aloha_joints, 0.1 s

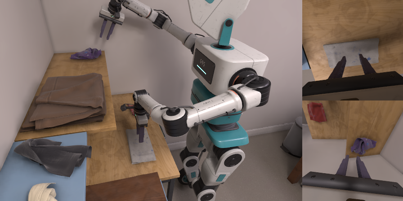R joints 119 51 -89 73 -106 104 -73, 576 -456 1248, 37 -33 -87, 93 5 37, 30. L joints 76 9 -99 84 -104 78 82, 432 -15 822, 2 0 -100, 5 -100 0, 54. Torso joints 402. Base. Camera 546 756 1575, -18 -81 -55, -98 20 3
[1.320, 0.149, -1.723, 1.474, -1.822, 1.360, 1.425, 0.42, 2.075, 0.882, -1.548, 1.278, -1.855, 1.813, -1.278, 0.24, 0.402, 0.000, 0.000, 0.000]

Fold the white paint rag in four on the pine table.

[1.277, 0.136, -1.747, 1.427, -1.854, 1.319, 1.408, 0.42, 2.075, 0.882, -1.547, 1.278, -1.854, 1.813, -1.278, 0.24, 0.402, 0.000, 0.000, 0.000]
